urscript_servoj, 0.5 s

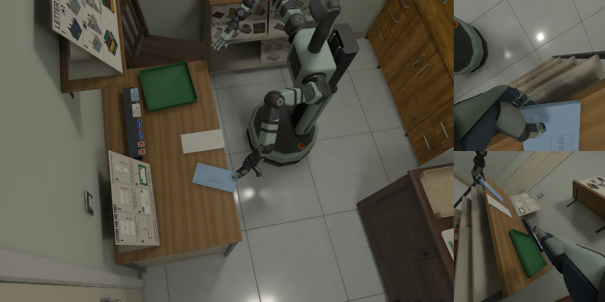R joints 104 83 88 129 41 2 -79, 468 -219 960, 28 22 -94, 73 58 35, 25, tips 47 87 62, 22 121 81, 3 129 86, -15 121 82. L joints 115 8 -50 92 -44 7 -170, 540 500 827, 87 29 -40, 36 19 91, 33, tips 12 -16 104, 18 -62 105, 3 -62 105, -11 -62 102. Torso joints 650. Base. Camera 818 1017 2589, -14 -35 -93, -98 20 7
servoj([1.8067, 1.4405, 1.5374, 2.2448, 0.7164, 0.0262, -1.3829]) # right
rq_move(177) # right
set_thumb([0.047, 0.087, 0.062]) # right
set_index([0.022, 0.121, 0.081]) # right
set_middle([0.003, 0.129, 0.086]) # right
set_ring([-0.015, 0.121, 0.082]) # right
servoj([2.0018, 0.1423, -0.8734, 1.6076, -0.7669, 0.1159, -2.9676]) # left
rq_move(151) # left
set_thumb([0.012, -0.016, 0.104]) # left
set_index([0.018, -0.062, 0.105]) # left
set_middle([0.003, -0.062, 0.105]) # left
set_ring([-0.011, -0.062, 0.102]) # left
set_torso([0.650])
set_base([0.000, 0.000, 0.0000])

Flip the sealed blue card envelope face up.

servoj([1.8042, 1.4419, 1.5356, 2.2450, 0.7130, 0.0273, -1.3858]) # right
set_middle([0.003, 0.129, 0.085]) # right
set_ring([-0.015, 0.122, 0.082]) # right
servoj([1.9868, 0.0996, -0.9300, 1.6954, -0.8312, 0.1841, -2.9900]) # left
rq_move(152) # left
set_thumb([0.013, -0.017, 0.105]) # left
set_index([0.018, -0.061, 0.105]) # left
set_ring([-0.011, -0.063, 0.102]) # left
set_torso([0.651])
set_base([0.000, 0.000, 0.0001])
